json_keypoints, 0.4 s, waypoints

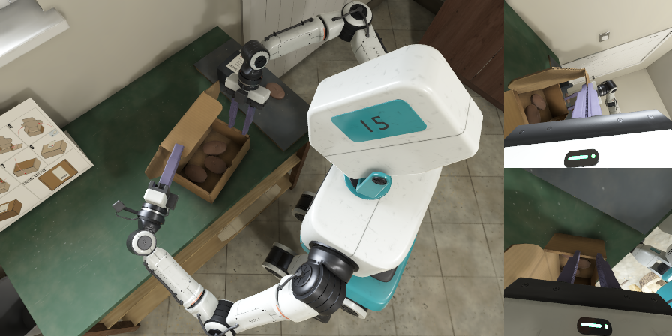R 465 -96 96, 0 38 -93, -100 -1 0, 40. L 524 111 227, 25 -97 4, -17 0 99, 2. Base. Camera 150 358 1052, 20 -34 -92, -86 -51 1
{"right": {"points": [464.9, -141.4, 207.5, 495.2, -95.7, 96.6, 435.0, -96.1, 96.3]}, "left": {"points": [494.1, 227.0, 222.0, 522.5, 111.0, 237.6, 526.1, 111.0, 216.2]}, "base": [0.0, 0.0, 0.000]}

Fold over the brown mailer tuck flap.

{"right": {"points": [464.7, -140.8, 204.5, 494.1, -95.6, 93.2, 433.8, -96.0, 93.4]}, "left": {"points": [496.2, 226.1, 258.9, 533.7, 110.2, 272.4, 517.7, 110.2, 225.3]}}
